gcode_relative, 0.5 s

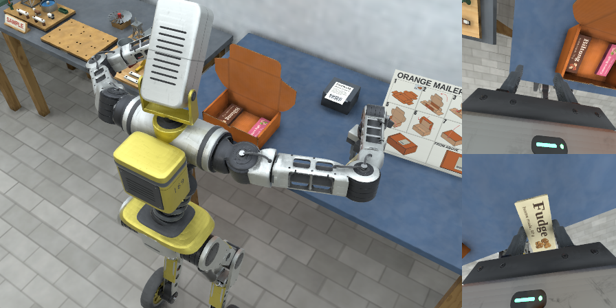R 413 -456 142, 0 -1 -100, -25 -97 1, 51. L 448 249 189, 18 -1 -98, -6 -100 0, 62. Base. Camera -628 -593 1285, 56 34 -75, 51 -86 -1

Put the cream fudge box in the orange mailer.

T1 G91 G1 X13.3 Y117.7 Z1.0 A0.3 B0.1 C2.2 S41.2
